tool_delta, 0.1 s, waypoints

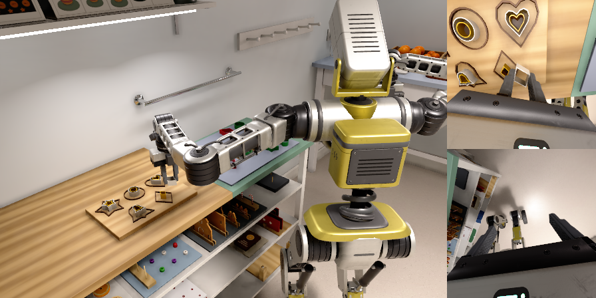R 594 521 1258, 0 100 0, 100 0 3, 110. L -201 648 1021, 0 100 1, 90 0 45, 28. Base. Camera 722, -1 47 88, 100 3 0

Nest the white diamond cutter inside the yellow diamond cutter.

R500500500 L489478500500499519494 B499500500
